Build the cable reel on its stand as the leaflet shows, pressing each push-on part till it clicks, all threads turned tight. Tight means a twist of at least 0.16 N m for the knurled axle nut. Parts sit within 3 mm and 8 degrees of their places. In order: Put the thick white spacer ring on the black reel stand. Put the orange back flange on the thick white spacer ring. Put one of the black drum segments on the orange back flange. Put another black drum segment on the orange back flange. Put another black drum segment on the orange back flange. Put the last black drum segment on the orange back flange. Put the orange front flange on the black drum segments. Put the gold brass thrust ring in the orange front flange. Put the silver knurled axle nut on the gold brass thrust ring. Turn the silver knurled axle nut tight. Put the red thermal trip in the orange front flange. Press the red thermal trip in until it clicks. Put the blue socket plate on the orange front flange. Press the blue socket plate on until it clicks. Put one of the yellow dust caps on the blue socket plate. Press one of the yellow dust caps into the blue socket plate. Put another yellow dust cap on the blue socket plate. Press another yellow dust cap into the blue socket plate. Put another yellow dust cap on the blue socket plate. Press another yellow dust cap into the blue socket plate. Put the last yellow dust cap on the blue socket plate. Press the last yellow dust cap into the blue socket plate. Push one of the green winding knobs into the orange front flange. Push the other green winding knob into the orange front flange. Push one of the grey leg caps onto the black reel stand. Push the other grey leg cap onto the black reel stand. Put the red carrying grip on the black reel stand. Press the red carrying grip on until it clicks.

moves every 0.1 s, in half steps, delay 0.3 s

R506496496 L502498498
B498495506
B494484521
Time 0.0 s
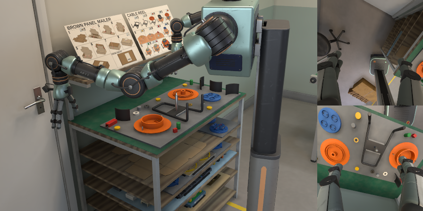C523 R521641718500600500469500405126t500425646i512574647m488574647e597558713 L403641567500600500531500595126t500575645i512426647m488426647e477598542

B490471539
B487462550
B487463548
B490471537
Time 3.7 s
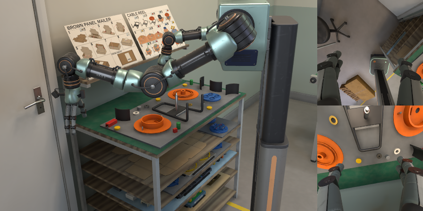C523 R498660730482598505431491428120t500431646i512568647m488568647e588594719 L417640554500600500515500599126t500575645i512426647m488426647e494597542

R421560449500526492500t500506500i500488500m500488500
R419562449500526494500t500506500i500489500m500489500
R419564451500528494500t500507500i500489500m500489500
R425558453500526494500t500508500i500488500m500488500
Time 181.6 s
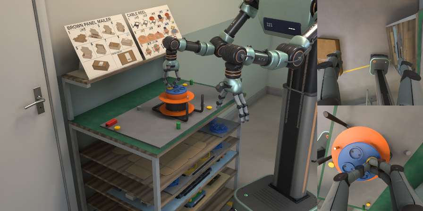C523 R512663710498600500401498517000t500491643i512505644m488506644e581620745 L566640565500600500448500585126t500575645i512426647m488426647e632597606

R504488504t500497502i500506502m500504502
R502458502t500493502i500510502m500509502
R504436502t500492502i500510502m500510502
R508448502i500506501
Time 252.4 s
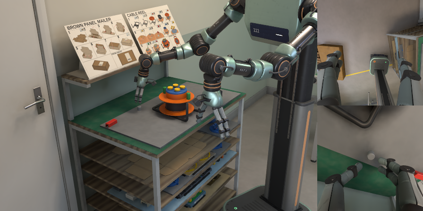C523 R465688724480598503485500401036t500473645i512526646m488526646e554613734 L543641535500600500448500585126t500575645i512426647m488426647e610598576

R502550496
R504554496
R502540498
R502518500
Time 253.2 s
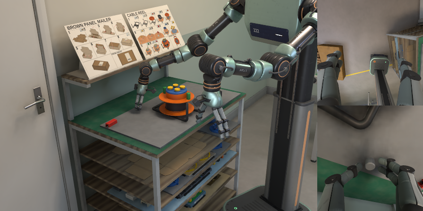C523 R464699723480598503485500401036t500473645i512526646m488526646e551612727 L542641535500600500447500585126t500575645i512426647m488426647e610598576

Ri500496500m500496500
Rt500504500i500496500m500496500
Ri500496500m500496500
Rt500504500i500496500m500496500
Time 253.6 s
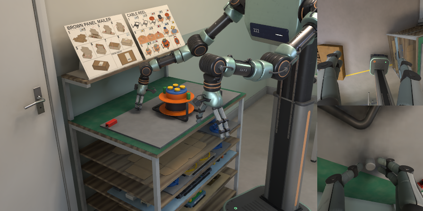C523 R465699723479598503485500401031t500476645i512524646m488524646e551612727 L543641535500600500447500585126t500575645i512426647m488426647e610598576

Ri500496500m500496500
Rt500504500i500496500m500496500
Ri500496500m500496500
R504496500t500499500i500496500m500496500
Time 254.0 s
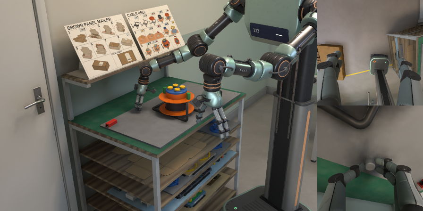C523 R464699723480598503485500401023t500480645i512519646m488520646e551612727 L542641535500600500447500585126t500575645i512426647m488426647e610598576

Rt500506498i500496498m500496498
Rt500520491i500486494m500486494
Rt500532482i500477489m500478489
Rt500534479i500475487m500475487
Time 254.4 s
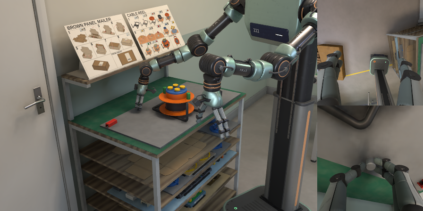C523 R464699723479598503485500401018t500481645i512516647m488516647e551612727 L543641535500600500447500585126t500575645i512426647m488426647e610598576

Rt500532480i500474487m500474487
Rt500531482
Ri500473487
hold
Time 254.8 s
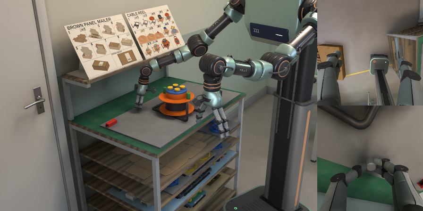C523 R465699723480598503485500401013t500485644i512515646m488515646e551612727 L543641535500600500447500585126t500575645i512426647m488426647e610598576

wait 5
R514470492500498500500
R526446484500494500500
R542432477498490502500
R554428467498486502500
R563428461496484500500
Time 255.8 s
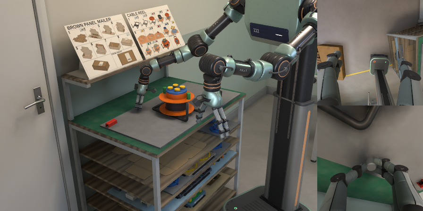C523 R465697722480598503486500401012t500485643i512515646m488515646e552613729 L542641535500600500447500585126t500575645i512426647m488426647e610598576

R569418453496482498500
R575414445496480498500
R581422433496478500500
R583438421496478500500
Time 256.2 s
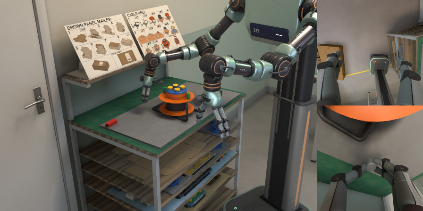C523 R475683716478598500495498400012t500485643i512515646m488515646e563617742 L543641535500600500447500585126t500575645i512426647m488426647e610598576

R583460411496478498500
R587480403496478498500
R593494411496478498500
R603498423496480498500
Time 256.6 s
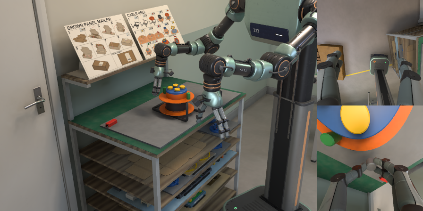C523 R491668703479598494510496401012t500485643i512515646m488515646e570617749 L543641535500600500447500585126t500575645i512426647m488426647e609597576

R613498441496480498500
R613498457496480498500
R598504469496484498500
R570508481498490500500
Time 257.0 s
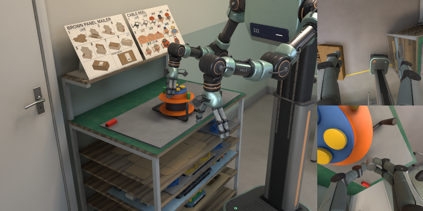C523 R511666684481598489525494403012t500485643i512515646m488515646e582627739 L542641535500600500447500585126t500575645i512426647m488426647e609597576

R534506490500494500500
hold
R500500500500500498500
R500500502
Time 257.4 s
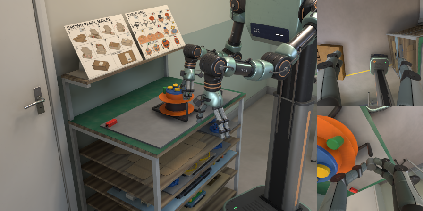C523 R530667677483597484536491407012t500485643i512515646m488515646e600632734 L543641535500600500448500585126t500575645i512426647m488426647e609597576

hold
hold
hold
hold
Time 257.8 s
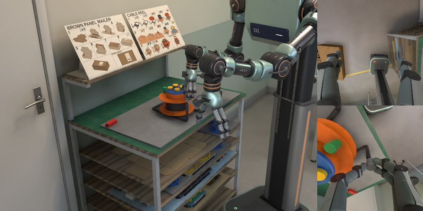C523 R531667676484597484537491407012t500485643i512515646m488515646e601633733 L542641535500600500448500585126t500575645i512426647m488426647e609597576

hold
Rt500530483i500473486m500473486
R500500500
hold
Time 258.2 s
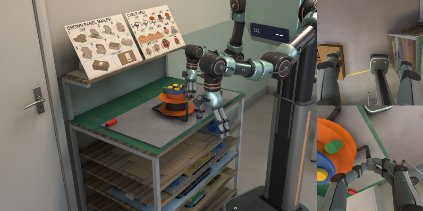C523 R532667676484597484537491407012t500485643i512515646m488515646e601633733 L543641535500600500447500585126t500575645i512426647m488426647e609597576

R502500502
hold
hold
R502510502504500500500
R500520504506500500500
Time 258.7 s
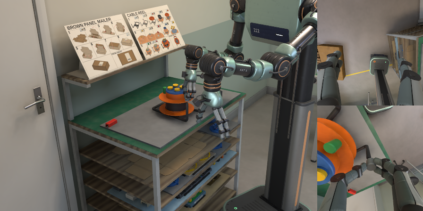C523 R531667676484597484537491407012t500485643i512515646m488515646e601633733 L543641535500600500447500585126t500575645i512426647m488426647e609597576

R500524504506500500500
R502522502
R504520500
R502520502
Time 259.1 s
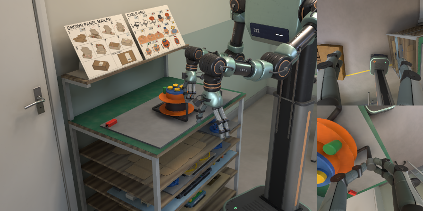C523 R531670677484598486537493407012t500485643i512515646m488515646e602633731 L543641535500600500447500585126t500575645i512426647m488426647e609597576

R502512502
hold
hold
R502514500
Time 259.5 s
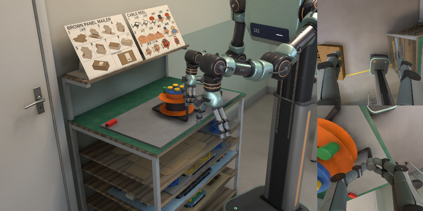C523 R531675677484598488537494407012t500485643i512515646m488515646e604633730 L543641535500600500447500585126t500575645i512426647m488426647e609597576

R502526500
R502536502500500500500t500531481i500474487m500474487
R502544504
R502542504
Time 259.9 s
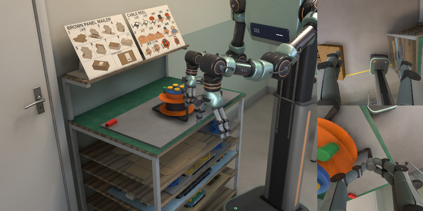C523 R531675677484598488537494407012t500485643i512515645m488515645e604633730 L543641535500600500448500585126t500575645i512426647m488426647e609597576

hold
hold
hold
R504518504
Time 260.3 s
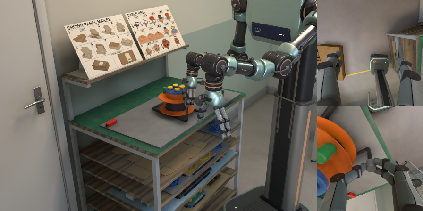C523 R531676676482597486537494407012t500485643i512514644m488514644e604633730 L544640535500600500448500585126t500575645i512426647m488426647e609597576

R504502504t500524488i500480493m500482493
R502500504t500509497i500493498m500493498
Rt500499500i500501500m500500499
Rt500498500i500502500m500501500
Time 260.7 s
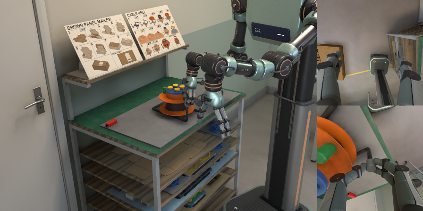C523 R531676676482598487537494407012t500485643i512514644m488514644e604633730 L543641535500600500447500585126t500575645i512426647m488426647e609597576

R502502502t500498500i500502500m500501500
R502502502
Ri500501500
Rt500499499
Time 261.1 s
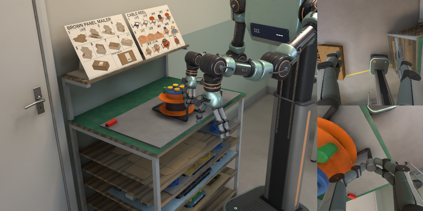C523 R531676677484598487537494407016t500483643i512516645m488516644e604634730 L543641535500600500447500585126t500575645i512426647m488426647e609597576

R504494504t500500499
R506472510500498500500i500500499m500499499
R512446520502496498500t500501500
R521428542504494496500
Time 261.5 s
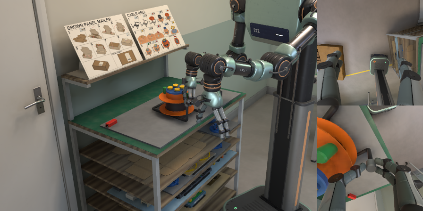C523 R531676677484598488537494407019t500482643i512518645m488517645e605634730 L543641535500600500447500585126t500575645i512426647m488426647e609597576

R531424562504492494500t500496501i500505501m500504500
R535446568504490494500t500493502i500506502m500507502
R533470564504492494500t500493502i500506502m500508502
R531486558504494496500t500495502i500504502
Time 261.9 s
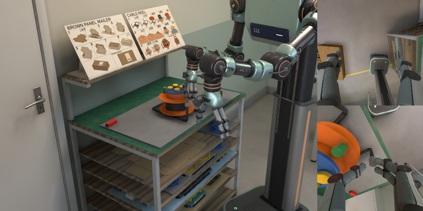C523 R533667681485598489539495408018t500482643i512518644m488517644e601631737 L543641535500600500448500585126t500575645i512426647m488426647e609597576

R531492550502494496500t500497501i500503501m500503501
R533500542502494496500t500498501
R536504538502494496500
R534508536502494496500
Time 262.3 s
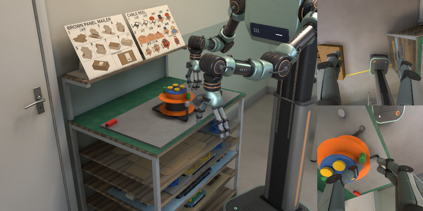C523 R540659695489599491544497410032t500475645i512524646m488524646e591615764 L543640535500600500448500585126t500575645i512426647m488426647e609597576

R534508536504494498500
R552520531504494496500
R580538525504492496500
R588558527504492496500
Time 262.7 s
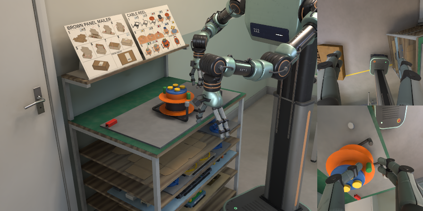C523 R547660703492599492548497412035t500473646i512525647m488525647e581591781 L543641535500600500447500585126t500575645i512426647m488426647e609597576

R576568537506492496500
R539574555506490494500
R495572570506490494500
R463566576506492496500
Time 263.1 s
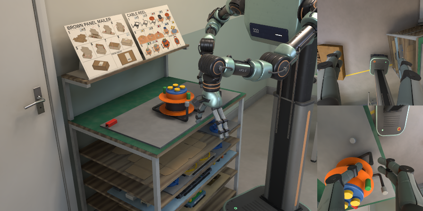C523 R560668709495600495552498415035t500473646i512525647m488525647e590589784 L542641535500600500448500585126t500575645i512426647m488426647e609597576

R457554569504494496500
R469536550502496498500
R490512522
hold
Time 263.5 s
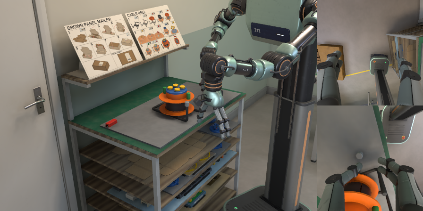C523 R562683722499600499558500418035t500473646i512525647m488525647e595588785 L543641535500600500447500585126t500575645i512426647m488426647e609597576

hold
hold
hold
hold
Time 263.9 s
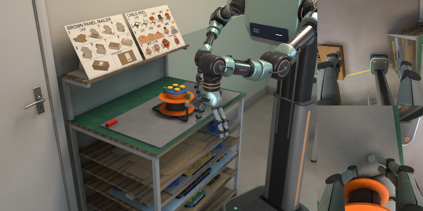C523 R558688729500600500559500419035t500473646i512525647m488525647e591585786 L542641535500600500448500585126t500575645i512426647m488426647e609597576

hold
hold
hold
hold
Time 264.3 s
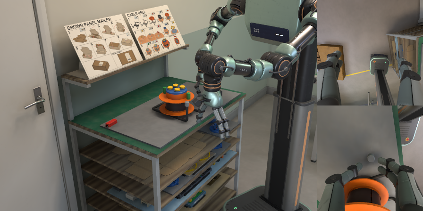C523 R558688729500600500559500419035t500473646i512525647m488525647e592585786 L543641535500600500447500585126t500575645i512426647m488426647e609597576

R506496498
hold
hold
R502502500
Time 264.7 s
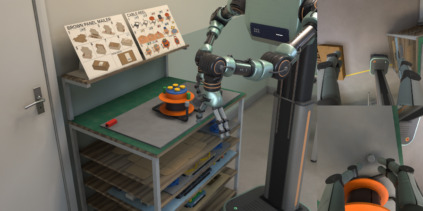C523 R558688729500600500559500419035t500473646i512525647m488525647e592585786 L543641535500600500447500585126t500575645i512426647m488426647e609597576

R502524500
R504548498
R506552498
R506540498
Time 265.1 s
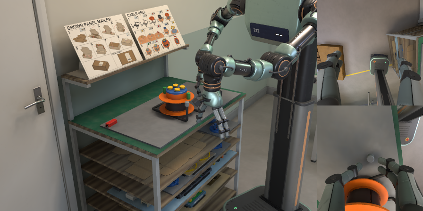C523 R558689729500600500559500419035t500473646i512525647m488525647e592586786 L543641535500600500448500585126t500575645i512426647m488426647e609597576

R502522500
hold
hold
Rt500505500i500496500m500496500
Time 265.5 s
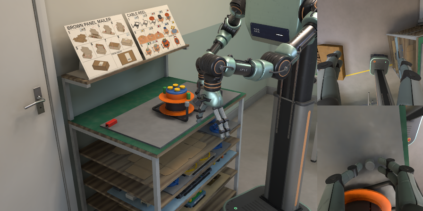C523 R559699728500600500559500419035t500473646i512525647m488525647e605600780 L543641535500600500448500585126t500575645i512426647m488426647e609597576

Ri500495500m500495500
Rt500505500i500495500m500495500
Rt500505500i500495500m500495500
Rt500505500i500495500m500495500
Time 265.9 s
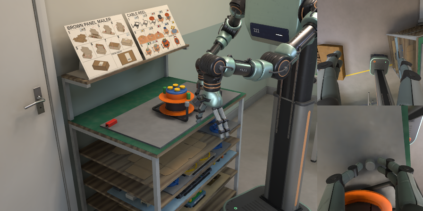C523 R558699728500600500559500419031t500476646i512524647m488524647e606601779 L542641535500600500447500585126t500575645i512426647m488426647e609597576

Rt500505500i500495500m500495500
Rt500505500i500495500m500495500
Rt500501500i500495500m500499500
Rt500507497i500495498m500495498
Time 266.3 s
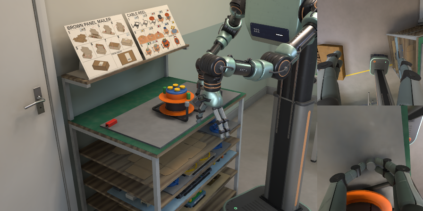C523 R559699728500600500559500419019t500482646i512518647m488518647e606601779 L543641535500600500447500585126t500575645i512426647m488426647e609597576

Rt500521489i500485493m500484493
Rt500532481i500477488m500475488
Rt500531483
Rt500529484
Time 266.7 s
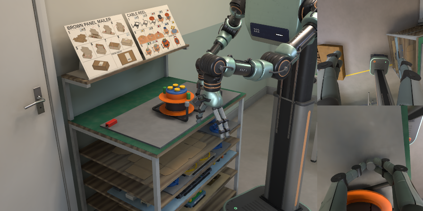C523 R559699728500600500559500419016t500483646i512515647m488517647e606601779 L543641535500600500447500585126t500575645i512426647m488426647e609597576

Ri500478489m500475488
Rt500529484i500477489m500474488
hold
Rt500530482i500476488m500473487
Rt500531482
Ri500475487m500472486
Rt500532481
Ri500474487m500471486
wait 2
R508470488500496500500
R516438474498492498500
R525412456496486498500
